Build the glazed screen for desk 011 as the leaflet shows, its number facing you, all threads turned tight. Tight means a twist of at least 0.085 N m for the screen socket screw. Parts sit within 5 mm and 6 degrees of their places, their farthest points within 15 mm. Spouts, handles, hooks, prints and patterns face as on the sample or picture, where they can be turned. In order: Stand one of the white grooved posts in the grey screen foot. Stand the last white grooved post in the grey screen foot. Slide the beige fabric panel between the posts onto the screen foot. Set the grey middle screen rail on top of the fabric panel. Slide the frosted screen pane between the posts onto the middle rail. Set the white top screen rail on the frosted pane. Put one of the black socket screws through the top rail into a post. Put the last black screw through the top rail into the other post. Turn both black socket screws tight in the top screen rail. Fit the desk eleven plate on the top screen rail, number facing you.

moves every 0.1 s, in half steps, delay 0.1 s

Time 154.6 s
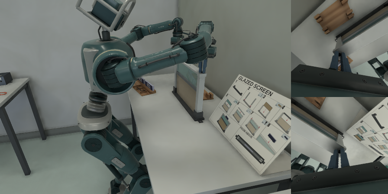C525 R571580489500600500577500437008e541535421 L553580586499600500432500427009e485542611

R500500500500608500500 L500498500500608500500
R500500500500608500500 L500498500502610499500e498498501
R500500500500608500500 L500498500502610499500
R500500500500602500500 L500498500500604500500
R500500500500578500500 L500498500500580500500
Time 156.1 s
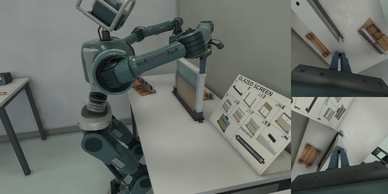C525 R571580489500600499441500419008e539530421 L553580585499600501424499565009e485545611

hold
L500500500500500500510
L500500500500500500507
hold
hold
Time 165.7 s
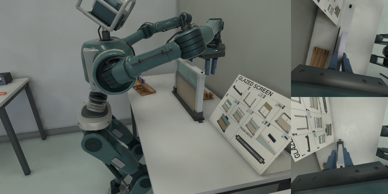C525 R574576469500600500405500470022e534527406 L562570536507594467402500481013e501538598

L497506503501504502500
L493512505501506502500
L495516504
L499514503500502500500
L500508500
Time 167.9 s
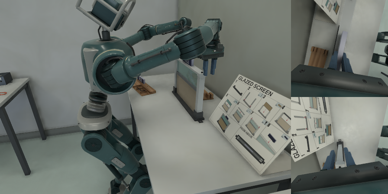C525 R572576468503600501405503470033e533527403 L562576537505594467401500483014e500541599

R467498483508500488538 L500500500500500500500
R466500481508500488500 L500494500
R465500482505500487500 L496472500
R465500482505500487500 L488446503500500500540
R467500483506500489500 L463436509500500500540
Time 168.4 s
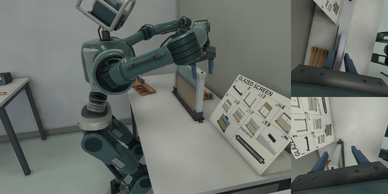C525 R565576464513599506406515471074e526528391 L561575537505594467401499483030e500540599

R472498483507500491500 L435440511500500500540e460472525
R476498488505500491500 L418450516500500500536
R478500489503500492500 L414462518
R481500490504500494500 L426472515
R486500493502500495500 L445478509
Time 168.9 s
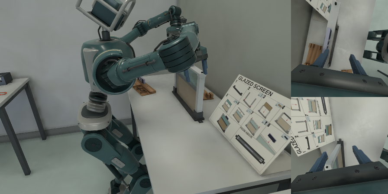C525 R556576460524596512408527472080e520530382 L544559540506594467401500483071e490534606

R491500495501500497500 L470490506
hold
L500500500
hold
hold
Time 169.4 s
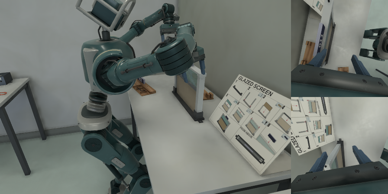C525 R554576459527595513409529472080e518530380 L537556542505594467401499483080e485534608

hold
hold
hold
hold
hold
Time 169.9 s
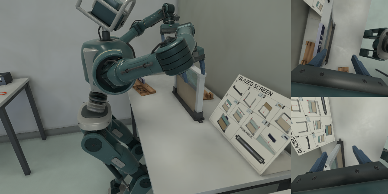C525 R554576459526596513408529472080e518530380 L537556541505594467401499483080e485534608

hold
hold
hold
hold
hold
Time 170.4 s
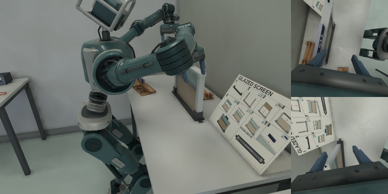C525 R554576459526596513408529472080e518530380 L537556541505594467401499483080e485534608

done
